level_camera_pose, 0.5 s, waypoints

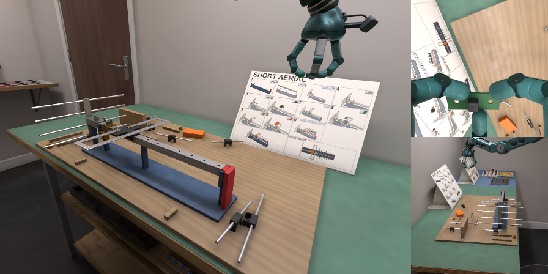R 278 43 542, 1 100 0, -99 1 -13, 30, tips 0 -21 135, 18 11 136, -24 14 137. Base. Camera 315, 2 38 93, 100 -5 0
R570511386501600500401501487030t500500500i500500500m500500500 B500500500

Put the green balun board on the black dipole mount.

R524521399500600501403500476015t500501499i494497497m509494495
